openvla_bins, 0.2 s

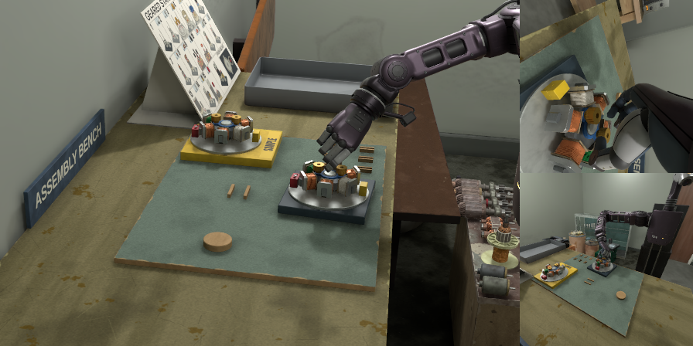R 123 -13 1563, -54 67 51, -30 41 -86, 18, tips 14 18 91, 14 60 92, 5 37 63, -8 33 55, -18 33 50. Base. Camera 734, 3 -90 -43

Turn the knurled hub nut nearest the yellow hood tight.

133 127 125 129 84 108 56 128 128 128 128 128 128 128 128 128 128 128 128 128 128 128 128 128 128
